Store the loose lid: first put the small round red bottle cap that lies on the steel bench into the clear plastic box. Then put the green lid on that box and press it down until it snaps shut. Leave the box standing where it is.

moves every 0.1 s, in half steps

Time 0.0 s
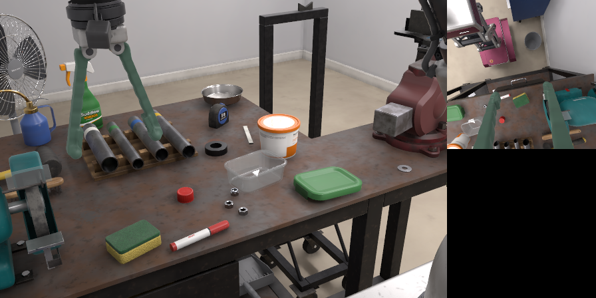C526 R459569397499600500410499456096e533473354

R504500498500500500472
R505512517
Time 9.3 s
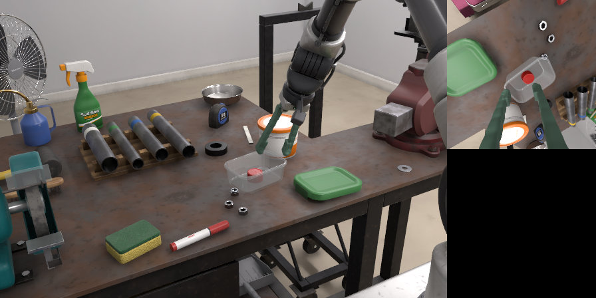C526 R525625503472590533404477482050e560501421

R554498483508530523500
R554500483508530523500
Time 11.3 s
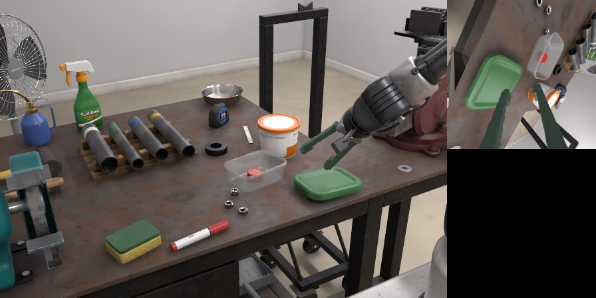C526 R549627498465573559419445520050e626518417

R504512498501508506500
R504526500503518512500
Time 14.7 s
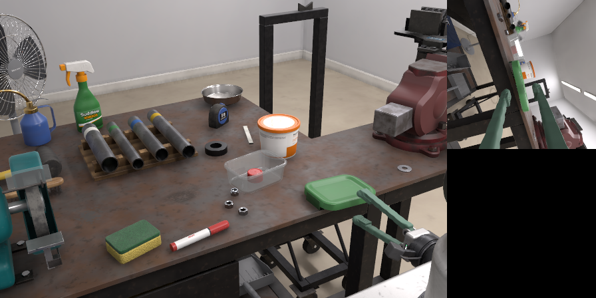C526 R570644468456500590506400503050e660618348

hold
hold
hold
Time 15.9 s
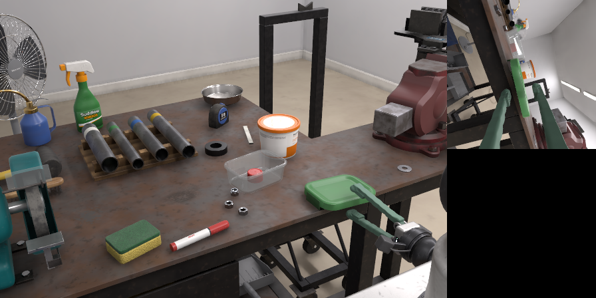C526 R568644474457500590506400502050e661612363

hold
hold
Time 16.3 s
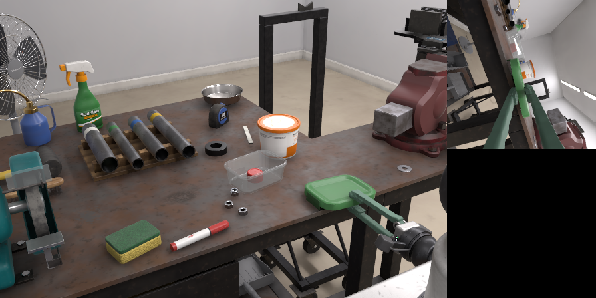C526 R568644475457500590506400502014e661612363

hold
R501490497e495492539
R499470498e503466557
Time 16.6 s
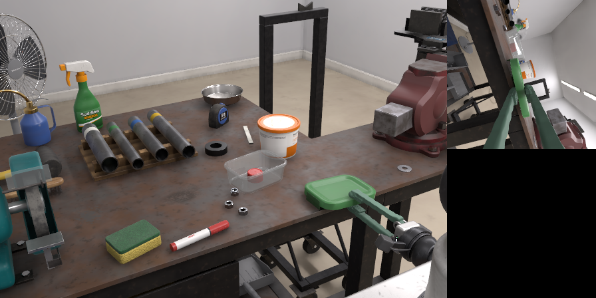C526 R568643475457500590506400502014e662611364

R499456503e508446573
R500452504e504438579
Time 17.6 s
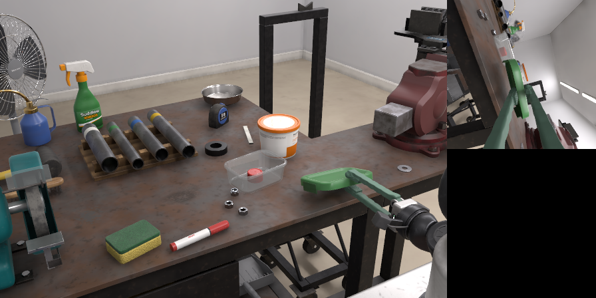C526 R563630477456499590506400502012e664597375

R431466526505492498500
R418482532505492498500e443500619
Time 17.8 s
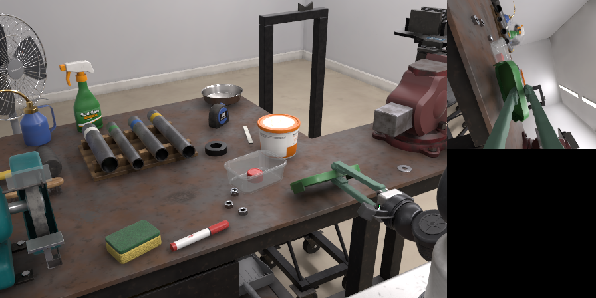C526 R555627480453498588505400500012e662596383

R411494532506492499500e430498629
R428498525506494499500
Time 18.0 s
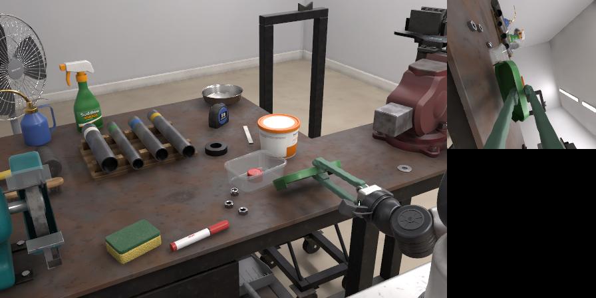C526 R548627483451496587505400498012e656595394

R463500510
hold
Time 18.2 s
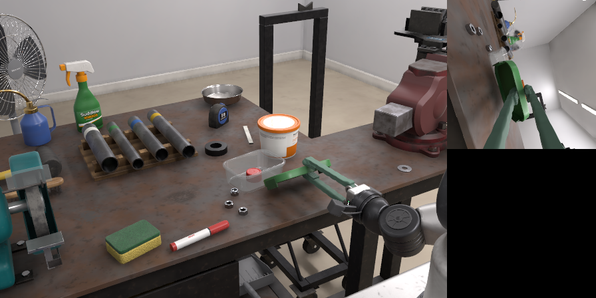C526 R543627485450495587504400497012e653596399

hold
hold
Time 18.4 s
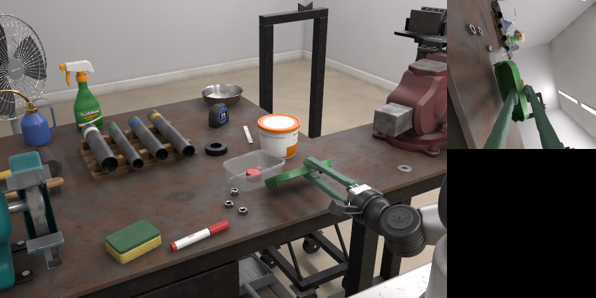C526 R543627485450495587505400497012e653596399

R499498498
hold
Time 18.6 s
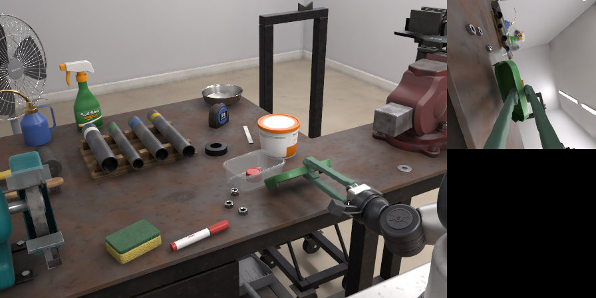C526 R543627485450495587504400497012e653596399

hold
hold
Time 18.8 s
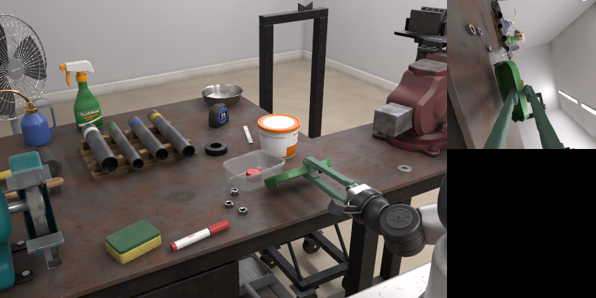C526 R543627485450495587504400497012e653596399

R512512477498502501500e490506511
R523526457496506502500e492498512
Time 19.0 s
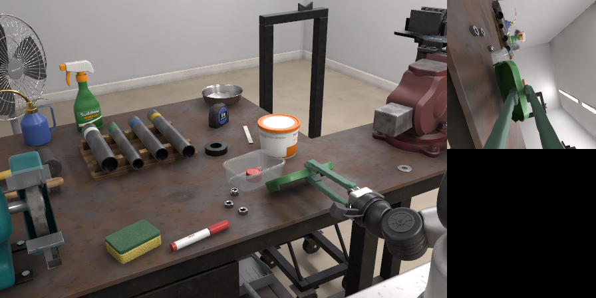C526 R544629482451496587505400498012e653596398

R529532450496506502500e494502507
R527532451495506502500
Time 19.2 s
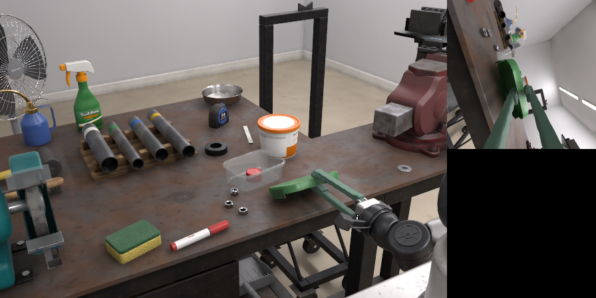C526 R547632477453497588505400499012e654595397

R526532449495506502500
R527532451496506502500
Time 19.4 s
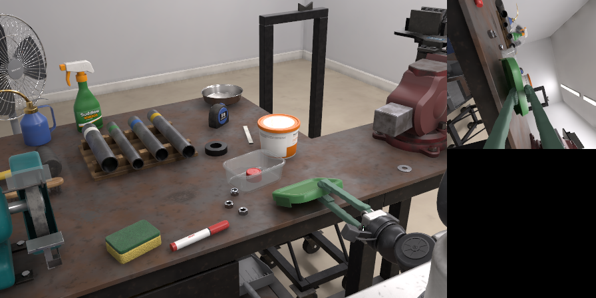C526 R550636472456498590506400501013e656598393

R519530463496504502500
R512528477e486508519
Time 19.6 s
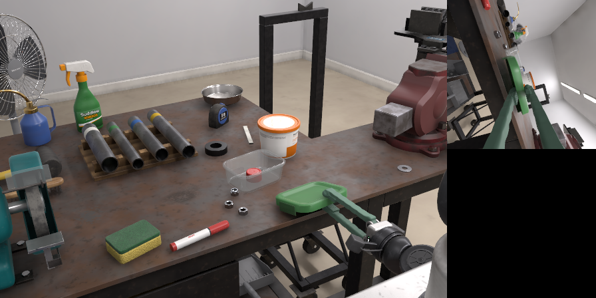C526 R552639468457499590507400502013e657600390

R507526486e478502536
R505526491e476502539
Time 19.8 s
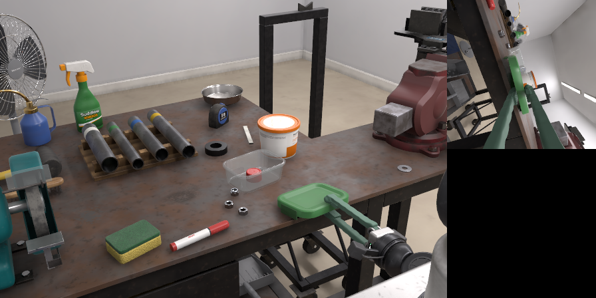C526 R552642467457499590507400502014e656600391

R502516495
hold
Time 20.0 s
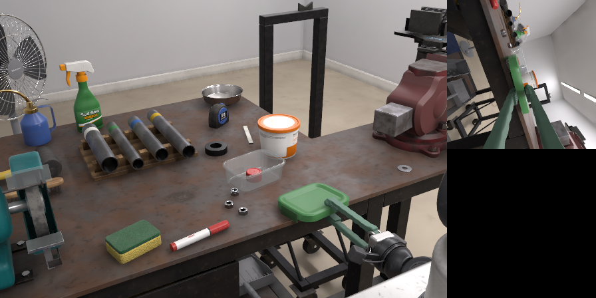C526 R552643467457499590507400502014e655600392

hold
hold
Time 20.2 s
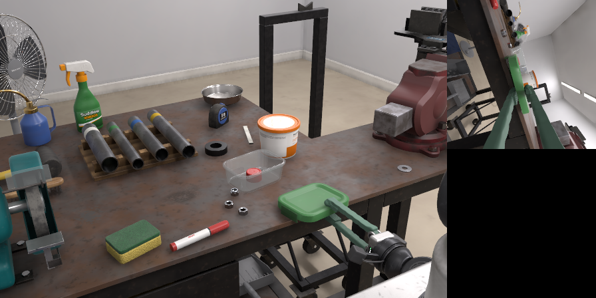C526 R552643467457499590507400502014e655600392

hold
hold
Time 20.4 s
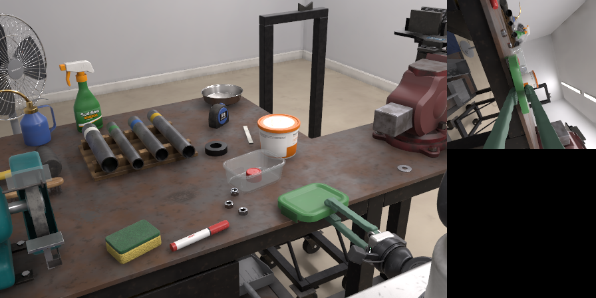C526 R552643467457499590507400502014e655600392

hold
R499500498
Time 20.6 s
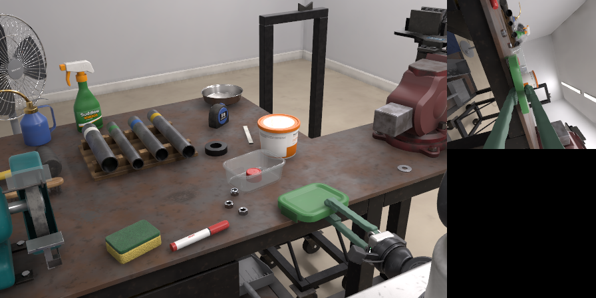C526 R552643467457499590507400502014e655600392

hold
hold
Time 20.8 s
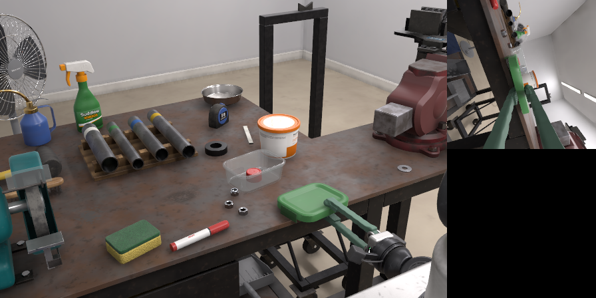C526 R552643467457499590507400502014e655600393

hold
R501498497499500498522
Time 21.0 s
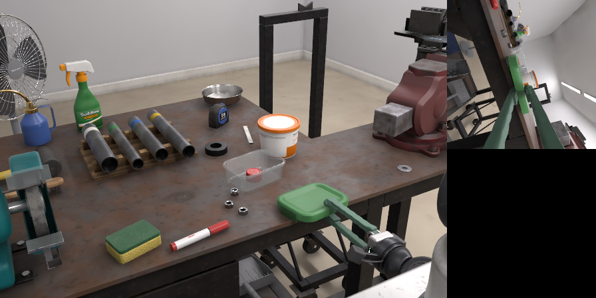C526 R552643467457499590507400502014e655600393

hold
hold
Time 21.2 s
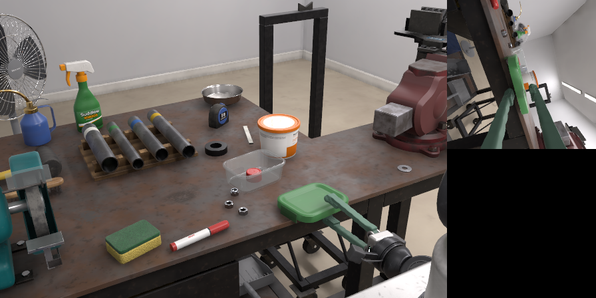C526 R552643467457500590506400503036e655600393

hold
R503500497
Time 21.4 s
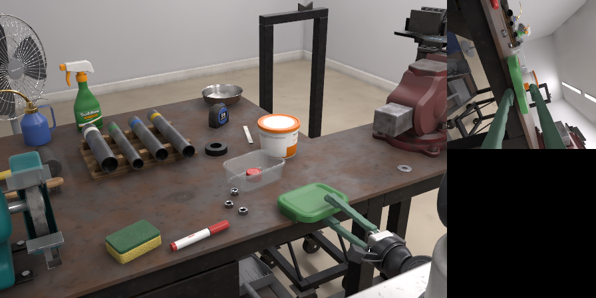C526 R552643467457500590506400503036e655600393

R504500494
R504500494
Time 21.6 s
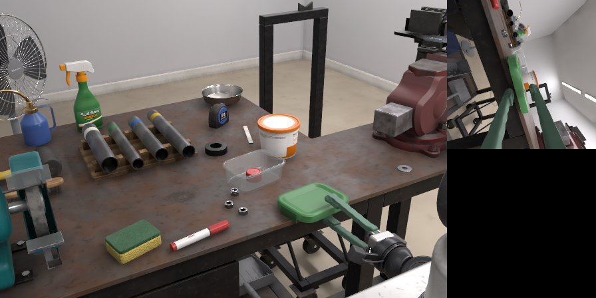C526 R552643467457500590506400503036e655600393

hold
R503500497
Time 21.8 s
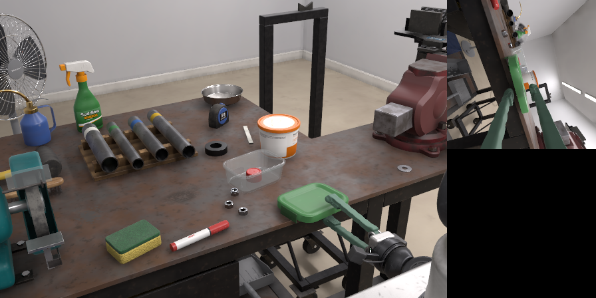C526 R552643467457500590506400503036e656600392

hold
hold
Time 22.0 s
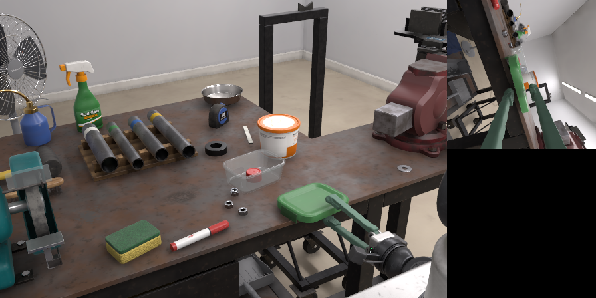C526 R552643467457500590506400503036e656600392

R501498497
hold
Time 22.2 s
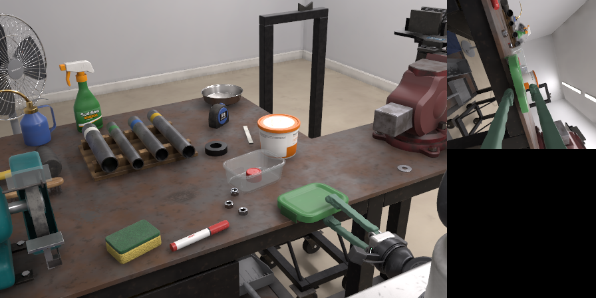C526 R552643467457500590506400503036e656600392

hold
hold
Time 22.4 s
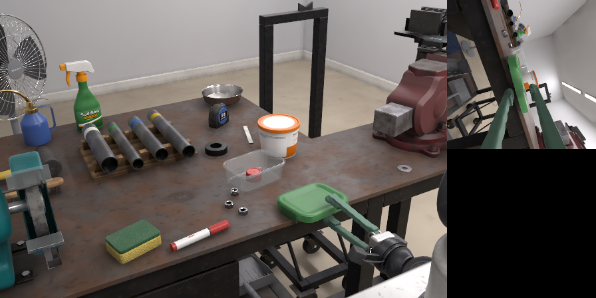C526 R552643467457500590506400503036e656600392

R500500496501490502500
R499500494501480502500
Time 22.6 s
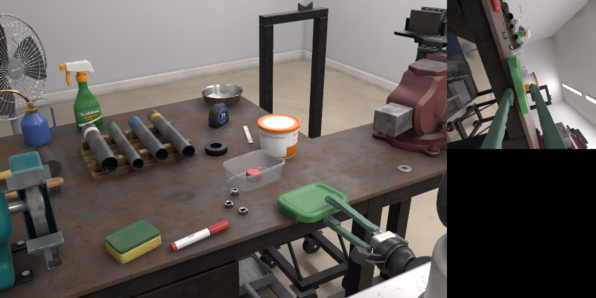C526 R552643466453499588507400503036e656599392

R501500493500476500500
R501500493500476500500
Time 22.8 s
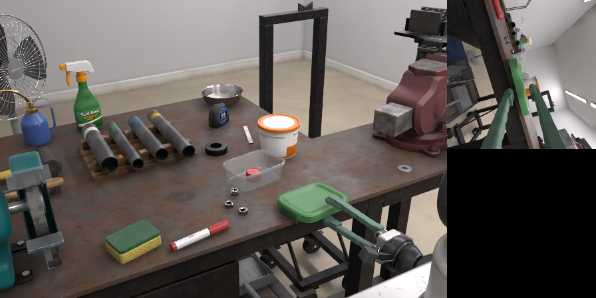C526 R552643466445499583506400503036e658594393

R501498493500486500500
hold
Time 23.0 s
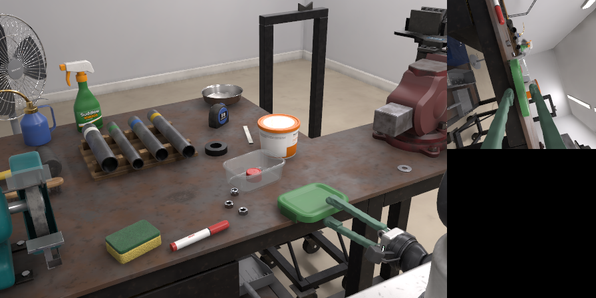C526 R552643465441499581506400504036e659591393

R501500497
hold
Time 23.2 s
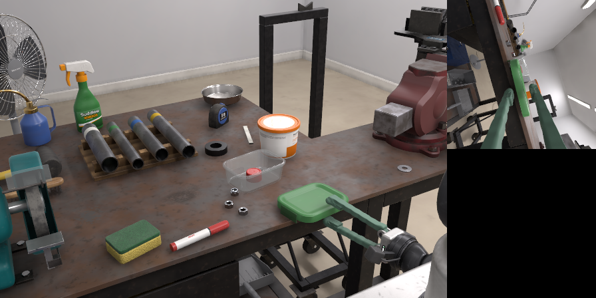C526 R552643465442499581506400504036e659591393

R501500497500500500474
R501498497
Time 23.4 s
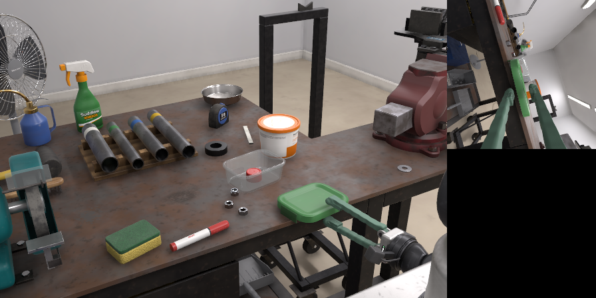C526 R552643465442499581506400504026e659591393

hold
hold
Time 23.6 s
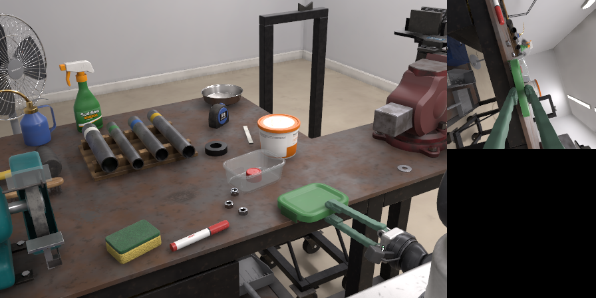C526 R552643465442499581506400504014e659591393

R501496497
R500480500
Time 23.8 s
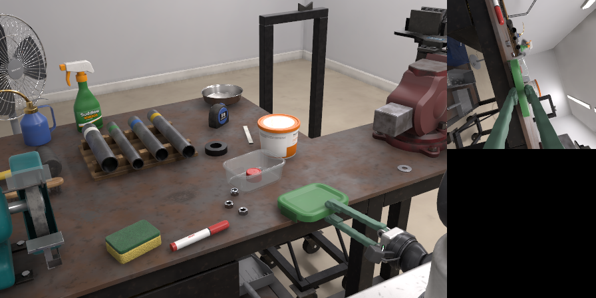C526 R552643465442499581506400504014e659591393

R500462500
R498452501
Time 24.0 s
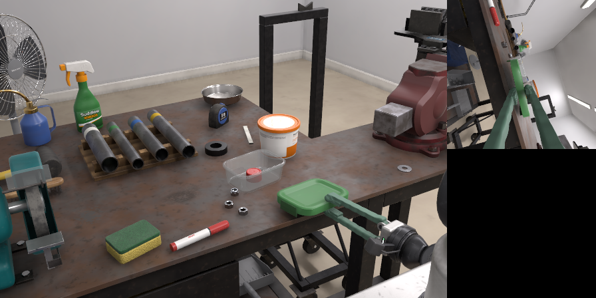C526 R552638466442500581506400504014e659588393

R497454503
R499470503
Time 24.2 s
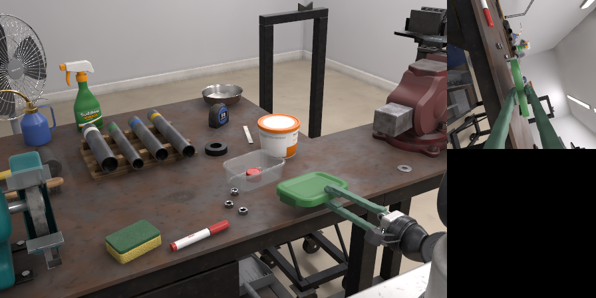C526 R551633467442500581506400504014e660584394

R499488498
hold
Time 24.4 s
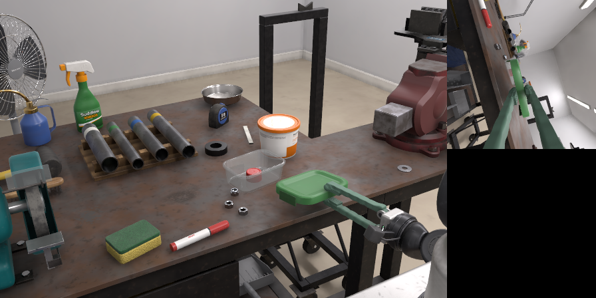C526 R551633466442500581506400504014e660583394

hold
hold
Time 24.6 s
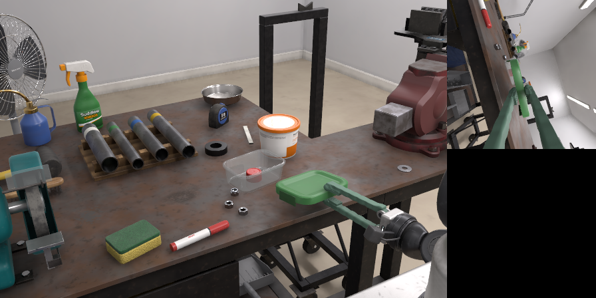C526 R551633466442499581506400504014e660583394

R488482512504500498500
R471464528506500499500
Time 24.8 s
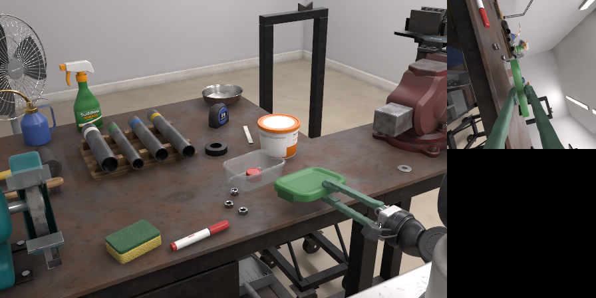C526 R550631467442499581506400503014e659583395

R454466540506502499500
R448478545508504499500
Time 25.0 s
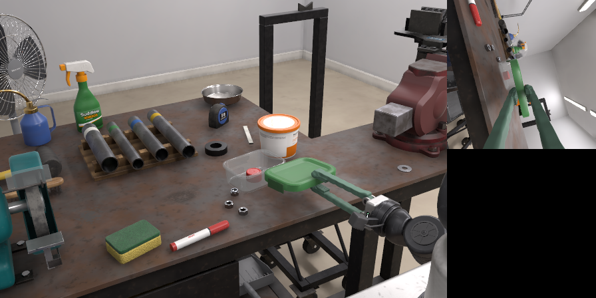C526 R544627473442497582506400500014e656582400

R443488549508504499500
R442498552506502499500
